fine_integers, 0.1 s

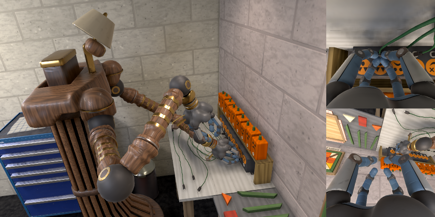R 571 -353 411, 42 11 -90, 44 84 31, 35, tips 0 -28 179, 27 0 178, 0 27 178, -27 0 178. L 801 -95 44, 79 -3 -62, -41 72 -56, 3, tips 0 16 175, 18 -4 176, 3 -7 171, -7 3 171. Base. Camera 363 -1204 986, 2 90 -44, 99 -7 -10
57111,-35305,41100,7232,26341,3144,3500,0,-2763,17865,2686,-11,17844,1,2698,17850,-2684,-10,17842,80062,-9490,4403,-8370,21137,-4439,311,0,1559,17528,1751,-391,17594,308,-712,17096,-690,286,17088,0,0,0

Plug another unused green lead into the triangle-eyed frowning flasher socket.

57057,-35295,41128,7228,26339,3141,3566,0,-2747,17860,2720,-11,17859,1,2733,17865,-2719,-10,17857,80189,-9491,4315,-8373,21124,-4454,0,0,1159,17328,1051,-291,17294,208,-412,16896,-390,186,16888,-26,6,1
